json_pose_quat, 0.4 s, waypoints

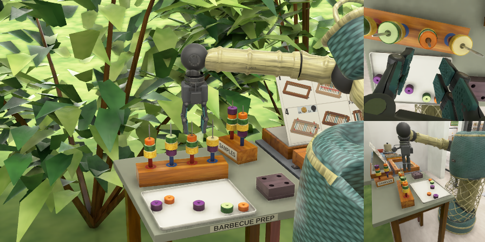R 770 155 202, 0 0 -100, -23 -97 0, 45. Camera -918 760 891, 89 -30 -35, -32 -95 -1
{"arm": {"position": [0.770, 0.155, 0.202], "rotation": [0.002, -0.993, 0.118, -0.002], "gripper": 0.045}}

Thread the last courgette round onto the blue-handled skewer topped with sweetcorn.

{"arm": {"position": [0.702, 0.152, 0.195], "rotation": [0.000, -1.000, -0.022, 0.001], "gripper": 0.046}}
